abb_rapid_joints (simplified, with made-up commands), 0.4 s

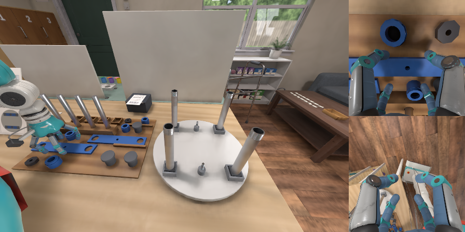R joints 57 107 -41 130 -67 91 72, 299 -401 1191, 0 0 -100, -87 49 0, 46, tips 0 -30 123, 30 0 123, 0 30 123, -30 0 123. L joints 52 94 -125 102 -105 14 -168, 177 583 816, 1 0 -100, -96 28 -1, 86, tips 0 50 123, 49 0 123, 0 -50 123, -50 0 123. Torso joints 565. Base. Head 32 36. Camera 150 46 1175, 69 43 -59, 53 -85 0
T_ROB_R: MoveAbsJ [56.6,106.7,-40.6,129.6,-67.2,90.8,72.1], v10, fine, tool0;
T_ROB_R: g_MoveTo 46.2;
T_ROB_R: Set_thumb [0.0,-30.0,123.4];
T_ROB_R: Set_index [29.6,0.0,123.1];
T_ROB_R: Set_middle [0.0,29.5,123.1];
T_ROB_R: Set_ring [-29.7,0.0,123.4];
T_ROB_L: MoveAbsJ [52.5,93.8,-125.3,102.4,-104.8,14.4,-168.4], v10, fine, tool0;
T_ROB_L: g_MoveTo 85.9;
T_ROB_L: Set_thumb [0.0,49.6,122.8];
T_ROB_L: Set_index [49.2,0.0,123.0];
T_ROB_L: Set_middle [0.0,-49.6,122.8];
T_ROB_L: Set_ring [-49.5,0.0,123.1];
Set_torso [565.0];
Set_base [0.0,0.0,0.0];
Set_head [32.0,36.0];

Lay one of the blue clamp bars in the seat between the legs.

T_ROB_R: g_MoveTo 46.7;
T_ROB_R: Set_thumb [0.0,-30.1,123.4];
T_ROB_R: Set_index [30.0,0.0,123.5];
T_ROB_R: Set_middle [0.0,30.0,123.5];
T_ROB_R: Set_ring [-30.0,0.0,123.5];
T_ROB_L: MoveAbsJ [50.4,91.4,-124.6,100.4,-106.5,13.2,-165.9], v40, fine, tool0;
T_ROB_L: g_MoveTo 86.3;
T_ROB_L: Set_thumb [0.0,49.4,122.8];
T_ROB_L: Set_index [49.6,0.0,123.0];
T_ROB_L: Set_middle [0.0,-49.5,122.8];
T_ROB_L: Set_ring [-49.4,0.0,123.1];
